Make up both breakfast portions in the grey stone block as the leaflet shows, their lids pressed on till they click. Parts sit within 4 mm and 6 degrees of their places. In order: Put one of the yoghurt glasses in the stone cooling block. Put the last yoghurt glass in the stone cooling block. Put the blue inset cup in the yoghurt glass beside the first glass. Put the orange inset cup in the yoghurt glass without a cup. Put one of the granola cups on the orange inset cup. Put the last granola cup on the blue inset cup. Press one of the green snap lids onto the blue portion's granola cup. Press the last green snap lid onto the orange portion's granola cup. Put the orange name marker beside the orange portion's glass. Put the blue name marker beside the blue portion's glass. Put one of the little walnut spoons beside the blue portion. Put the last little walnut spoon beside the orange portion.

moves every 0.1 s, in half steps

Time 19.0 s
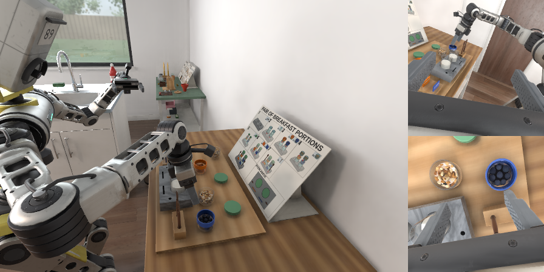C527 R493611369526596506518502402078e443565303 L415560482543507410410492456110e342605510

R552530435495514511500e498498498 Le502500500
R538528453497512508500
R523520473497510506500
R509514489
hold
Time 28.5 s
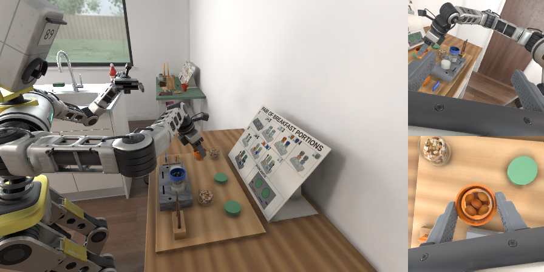C527 R498612430538589523551500414055e461563346 L415560482543507410410492457110e342605510

R442446459500498500500
R427470449
R422486443
R425494447498498502500
R443506461
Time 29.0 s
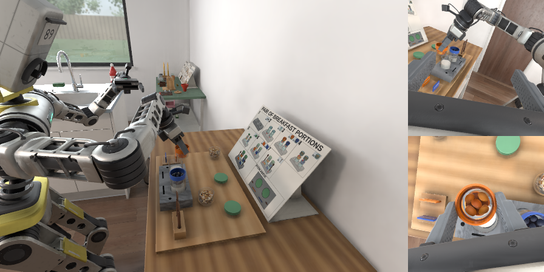C527 R479601416538589524553500415055e458559332 L415560482543507410410492457110e342605510

R465516474
R484516488500500500500
hold
hold
hold
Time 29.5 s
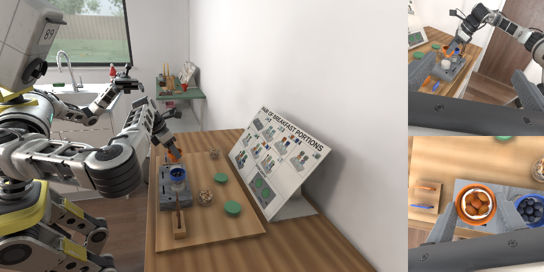C527 R474603413538589524553500415055e457561328 L415560482543507410410492457110e342605510

R498508500
R500516500
R500526500
R500530500
R500528500e500504498
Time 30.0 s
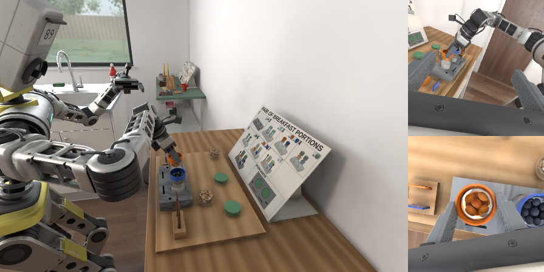C527 R474609413538590524553500415055e458563328 L415560482543507410410492457110e342605510

R500524500
R500514500
hold
hold
R500500500500500500517
hold
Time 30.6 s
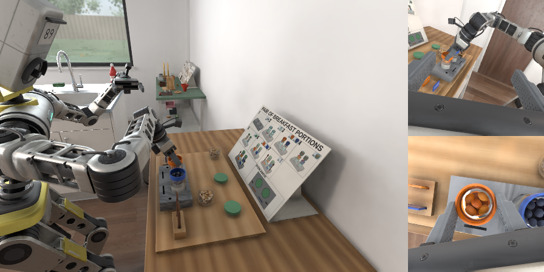C527 R474611413538589524553500415060e457563328 L415560482543507410410492457110e342605510

hold
hold
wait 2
R496478499
R498460502
R524466529502498498500
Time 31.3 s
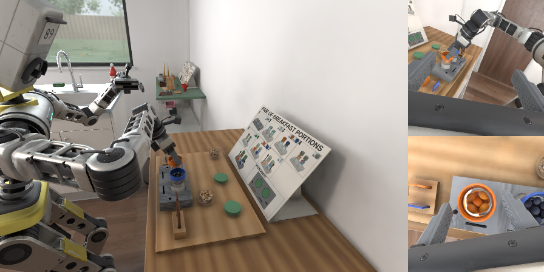C527 R474608413538589524553500415072e457562328 L415560482543507410410492457110e342605510

R552486562502498498506
R568508580502498498500
R571522582501498496500
R570528580501498496500e510510579
R572528580503498496500e506512580
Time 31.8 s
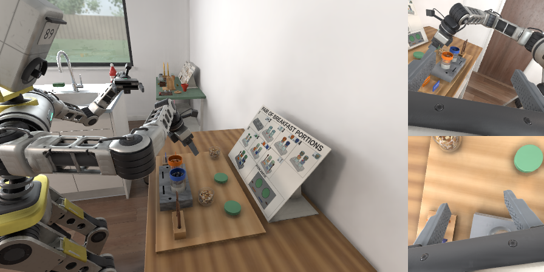C527 R490609432539588526555500416078e461563347 L415560482543507410410492456110e342605510

R573530582503498496500e501516587
R571530582e495518591
R571530582501498496500e486518598
R568530576503498496500
R554530558
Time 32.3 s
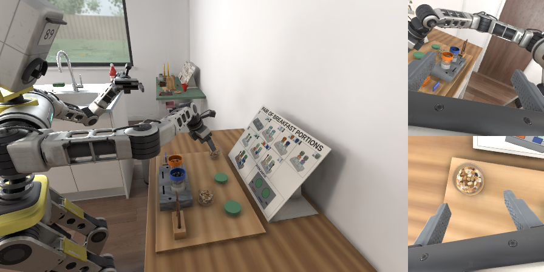C527 R509617454541587528556500417078e459567372 L415560482543507410410492456110e342605510

R535526538
R517516520
hold
hold
hold
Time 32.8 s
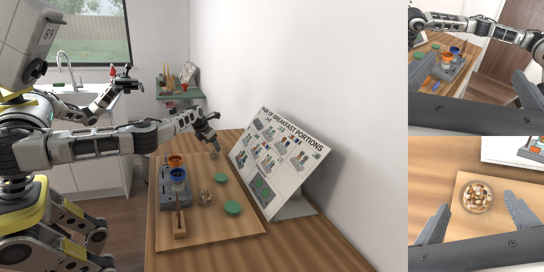C527 R513620459542586529556500417078e456570380 L415560482543507410410492457110e342605510

R502502500500500498500
hold
R504514503
R509526507
R509538509
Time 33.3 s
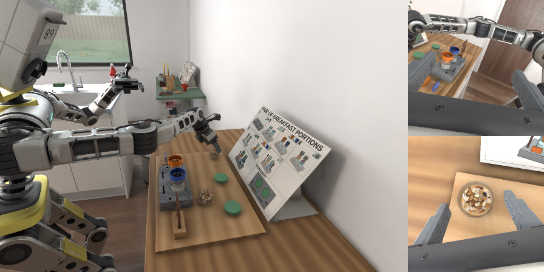C527 R514622459542586528556500417078e455571382 L415560482543507410410492457110e342605510

R511540509
R509534507
R506522503
R502512502
hold
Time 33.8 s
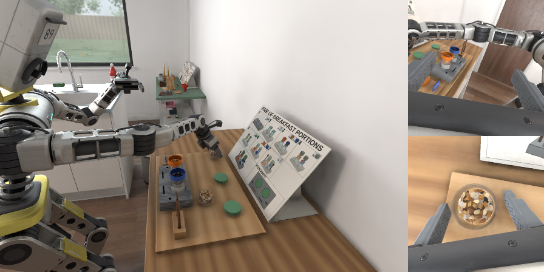C527 R516631461542586528556500417078e452575387 L415560482543507410410492457110e342605510

hold
R500498500500500500464
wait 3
R500500500
hold
hold
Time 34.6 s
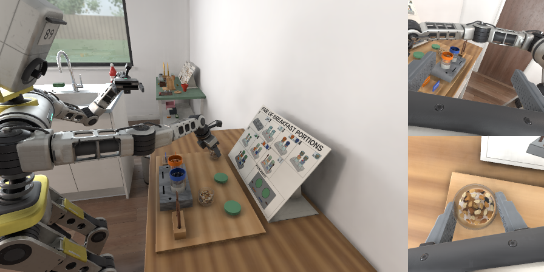C527 R516631461542586528556500417055e452575387 L415560482543507410410492457110e342605510

R492482499
R483460494
R468440482
R451432466
R441438447
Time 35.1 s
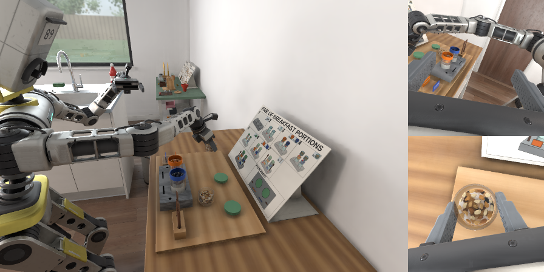C527 R511622459543586529556500417055e457569376 L415560482543507410410492457110e342605510

R439448433
R438458425
R440460423
R440462423
R440462423
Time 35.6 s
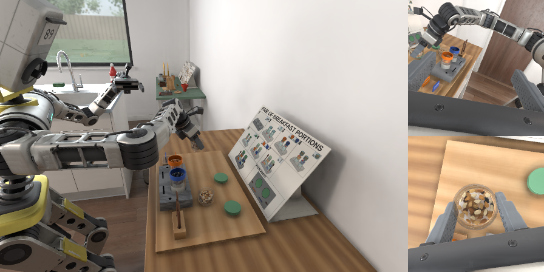C527 R494607438543586529556500417055e461563351 L415560482543507410410492457110e342605510

R440464421500498502500
R440464421
R440470423e483480426
R442480427
R459502447
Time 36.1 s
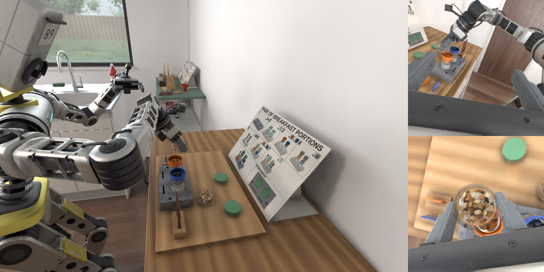C527 R478599418543585530557500418055e458559329 L415560482543507410410492457110e342605510

R476522471
R491522489
hold
hold
hold
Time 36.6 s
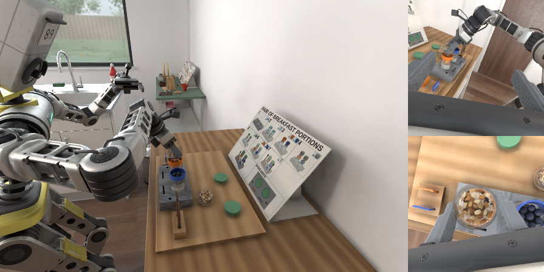C527 R475602414542586529557500418055e457560326 L415560482543507410410492457110e342605510

R500508500
R500514500
R500518500
R500516500
R500510498
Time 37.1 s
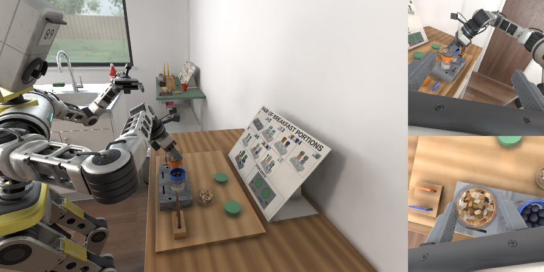C527 R475606414542586529557500418055e457562326 L415560482543507410410492457110e342605510

hold
R500500500
hold
R500500500500500500517
R500500500
hold
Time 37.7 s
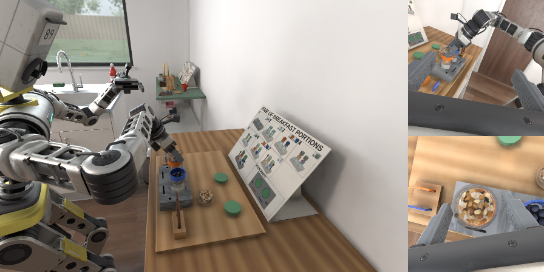C527 R475606414542586529557500418072e457562325 L415560482543507410410492457110e342605510

hold
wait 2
R491484495
R485466490
R482450484498504502500
R489448479497508504500
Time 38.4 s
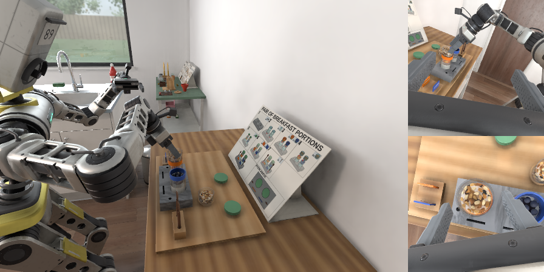C527 R472598411542586528556500417072e456560324 L415560482543507410410492457110e342605510

R520460467495514509500
R550480451494520513506
R569504441494522515500
R575518438494522515500
R577526438494520515500e492504483
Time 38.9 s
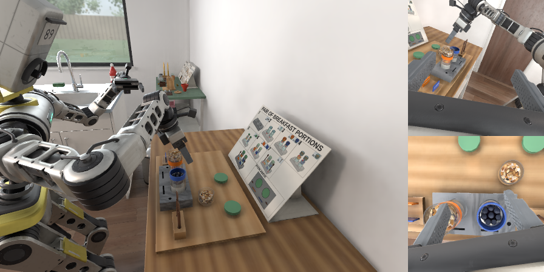C527 R487597397535592516540501408078e454559319 L415560482543507410410492456110e342605510

R575528438494520513500
R569538441493520511500
R560554448493520511500
R542572465497512506500
R522584481498504502500
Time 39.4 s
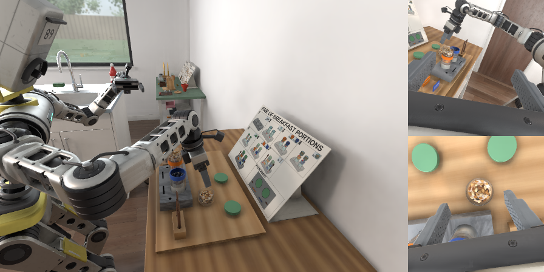C527 R502609385527596508526500403078e453562317 L415560482543507410410492456110e342605510

R507572493
R502550500
R500524500
R500508500
R500500500
hold
R500502500
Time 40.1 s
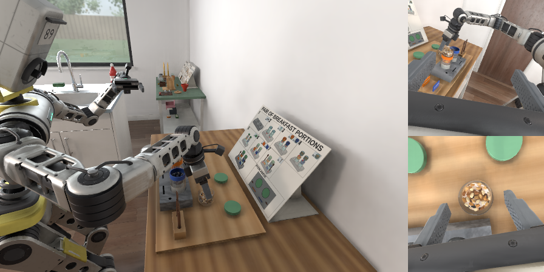C527 R503621384527596507526500403078e453566317 L415560482543507410410492457110e342605510

R502514502
R504526503
R504536503
R504540501
R504534501
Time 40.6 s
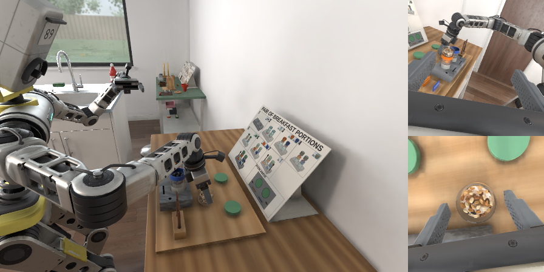C527 R504628385527596507526500403078e453569318 L415560482543507410410492457110e342605510

R504524501
hold
R500504500
hold
R500500500500500500464
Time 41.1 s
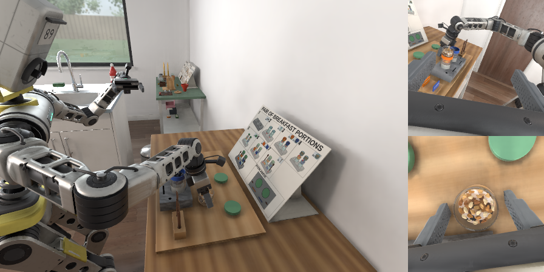C527 R504631385527596507526500403078e454570319 L415560482543507410410492457110e342605510

hold
hold
hold
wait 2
R498480498
R494460499e497478490
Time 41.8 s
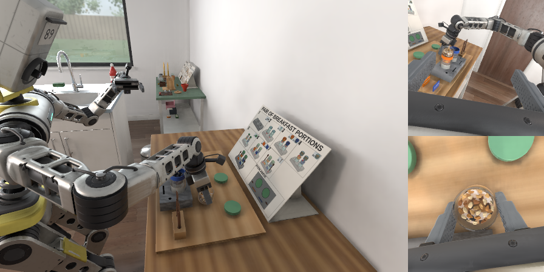C527 R504628385528596507526500403055e453569319 L415560482543507410410492457110e342605510

R488434498500498500500
R483416496
R478404499500496500500
R472406501
R457420509500496500500
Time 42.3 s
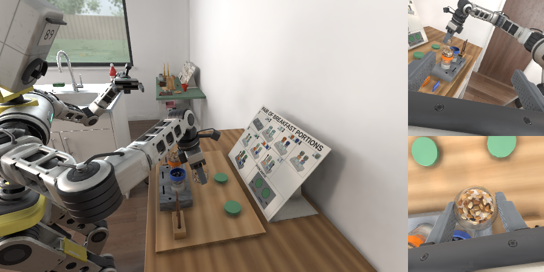C527 R498606385528596508528500404055e452562316 L415560482543507410410492457110e342605510

R438438518
R423466528500496502500
R421492532
R439512526
R462520517500498500500
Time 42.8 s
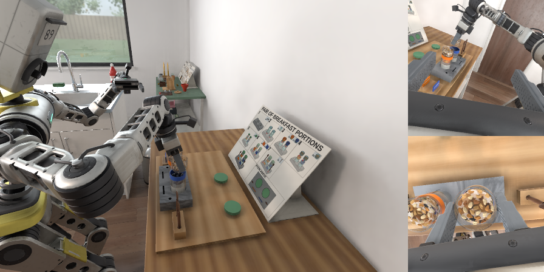C527 R480601391527596509531500405055e452560316 L415560482543507410410492457110e342605510

R483516508
hold
hold
hold
R500508498
R500516498
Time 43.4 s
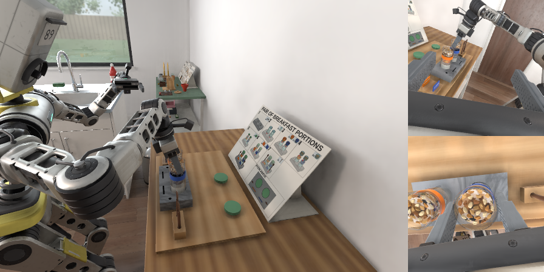C527 R479604391527596509531500405055e452560316 L415560482543507410410492457110e342605510

R500520500
R500516500
R500510500
hold
hold
R500502500500500500517
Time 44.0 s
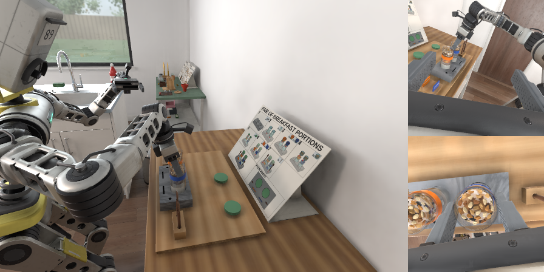C527 R479606391527596509531500405055e452562316 L415560482543507410410492457110e342605510

hold
hold
hold
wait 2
R496482499
R492460497e498480500
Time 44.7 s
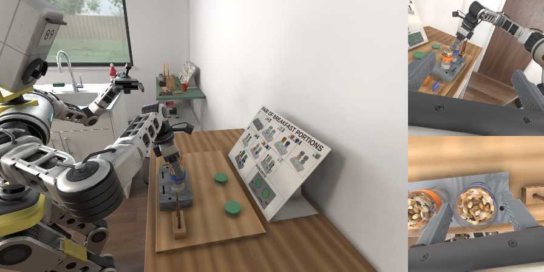C527 R479605391527596509531500405072e452561316 L415560482543507410410492457110e342605510

R499440494500504498500
R515434490501506494500
R546462482503506492500
R575500472503508490506
R589530467501508490500
